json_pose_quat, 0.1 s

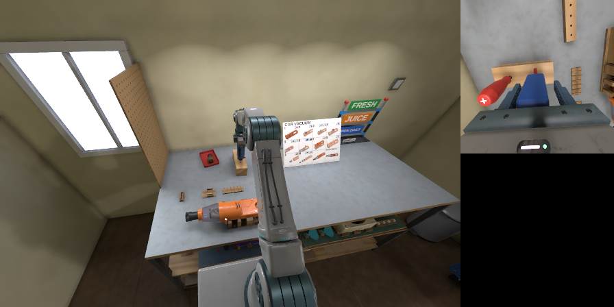R 698 -51 946, -1 -4 -100, -100 8 0, 68. Base. Head -10 40. Camera 7 136 1528, 75 -13 -64, -17 -99 0
{"arm": {"position": [0.698, -0.051, 0.946], "rotation": [0.017, 0.678, -0.735, 0.014], "gripper": 0.068}, "base": [0.000, 0.000, 0.000], "head": [-0.171, 0.701]}

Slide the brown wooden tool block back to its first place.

{"arm": {"position": [0.699, -0.051, 0.945]}, "head": [-0.172, 0.701]}
